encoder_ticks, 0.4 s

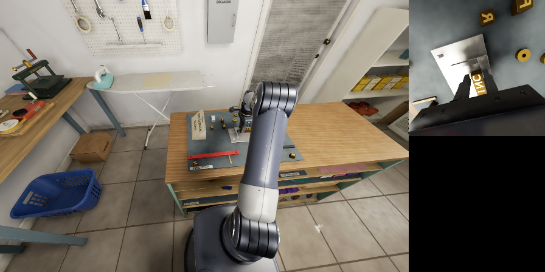R joints 16 51 65 0 64 -106, 589 -155 41, -1 1 -100, 100 -1 -1, 31. Torso joints 512. Base. Head -6 49. Camera 19 144 655, 66 -7 -75, -11 -99 0
2236,2627,2790,2052,2779,840,31,512,0,0,2048,1976,2601

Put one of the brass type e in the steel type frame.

2236,2625,2784,2052,2788,839,28,512,0,0,2048,1976,2601
